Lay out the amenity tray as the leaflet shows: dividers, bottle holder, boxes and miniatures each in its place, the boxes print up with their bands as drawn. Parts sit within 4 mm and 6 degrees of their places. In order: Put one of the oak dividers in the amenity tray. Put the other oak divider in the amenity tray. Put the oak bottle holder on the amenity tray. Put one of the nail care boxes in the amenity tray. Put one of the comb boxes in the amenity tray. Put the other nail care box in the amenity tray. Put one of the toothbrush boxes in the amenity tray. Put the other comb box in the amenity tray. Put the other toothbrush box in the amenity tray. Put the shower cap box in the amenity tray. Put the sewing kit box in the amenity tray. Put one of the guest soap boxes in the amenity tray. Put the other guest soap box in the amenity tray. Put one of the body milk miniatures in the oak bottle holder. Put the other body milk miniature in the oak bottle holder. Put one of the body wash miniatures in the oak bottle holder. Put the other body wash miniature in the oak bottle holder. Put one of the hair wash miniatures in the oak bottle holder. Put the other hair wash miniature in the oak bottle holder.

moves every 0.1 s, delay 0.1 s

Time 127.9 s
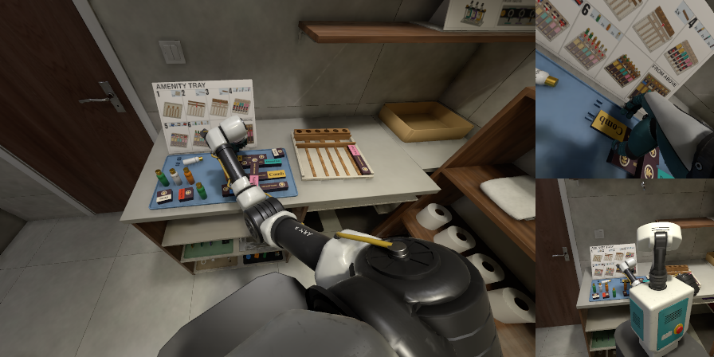C549 R468632401500600500489500599050t515514624i524579625m506580625r490540566l479539560e501605306 E468547

R500518499
R500517499
R500509499
R500502499
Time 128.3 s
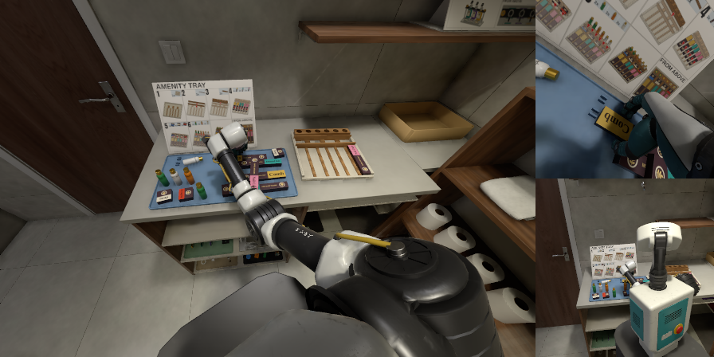C549 R468638401500600500489500599050t515514624i524579625m506580625r490540566l479539560e502607305 E468547

hold
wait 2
Rt501508500i498498500m498498501
hold
Ri499498501m498498501
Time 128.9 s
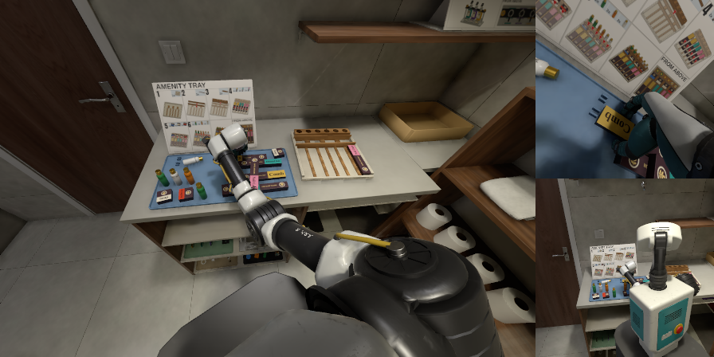C549 R468639401500600500489500599046t516517624i523578625m505579626r490540566l479539560e502607305 E468547

Ri500498501m498497501
Ri500498501
Ri500498501m498497501
Ri500498500
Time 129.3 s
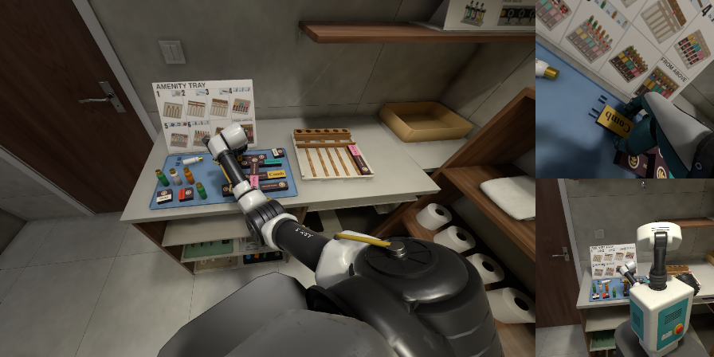C549 R468638402500600500489500599039t516522624i522575627m502576627r490540566l479539560e502607305 E468547

Ri500498500m499497500
Ri500497500m500498500
hold
Rt500501500
Ri500498500
Rt500503500
R500495498t500504500
R500487498t500505500
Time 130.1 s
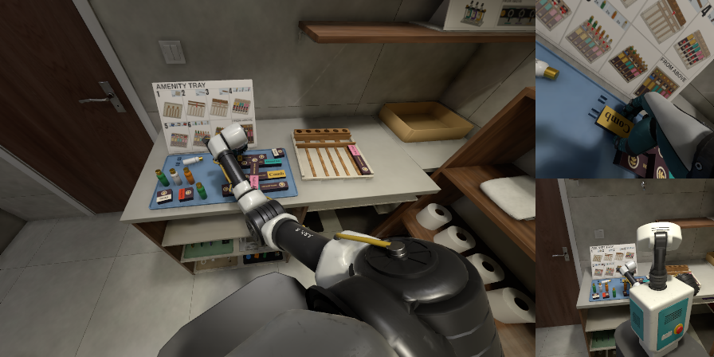C549 R468638402500600500489500599037t516522624i522574627m502575627r490540566l479539560e502607305 E468547

R499475499
R499463499
R502464499500501500500
R508474499500505500500
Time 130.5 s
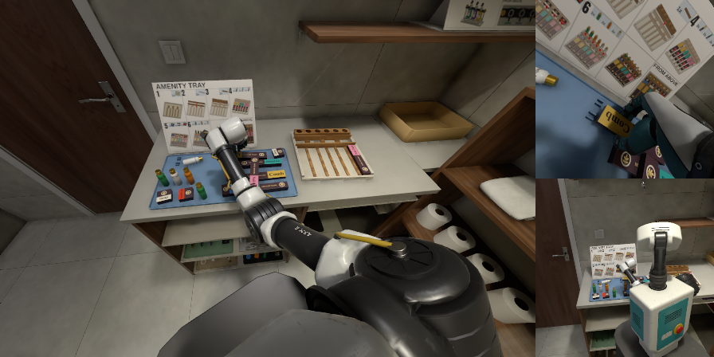C549 R468629401500600500489500599036t516523625i522574627m502575627r490540566l479539560e500604307 E468547

R518488501499511500500
R529494503498517500500
R538497504497523500500
R544498503497526500500
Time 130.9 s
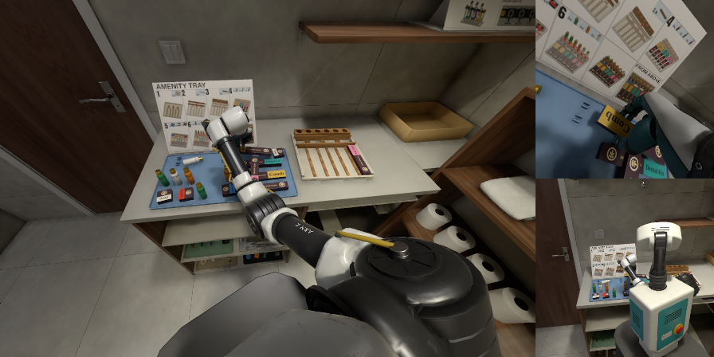C549 R476624402499600498506502600036t516523625i522574627m502575627r490540566l479539560e504604310 E468547

R546499503497528500500
R547498504497528500500
R547498504497528501500
R547498504498528501500
